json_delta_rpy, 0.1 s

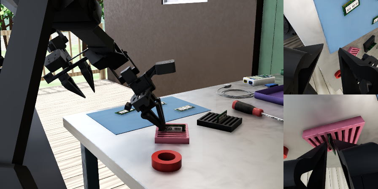R 447 -129 33, 47 -28 -83, 50 87 -1, 14. L 300 45 99, 46 -19 -87, 80 -34 49, 30. Camera 101 -770 313, 40 88 -26, 91 -42 -2

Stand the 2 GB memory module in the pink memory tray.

{"right": {"position": {"x": -1.9, "y": 2.1, "z": 14.7}, "rotation": {"roll": 0.2, "pitch": -0.1, "yaw": 0.1}}}
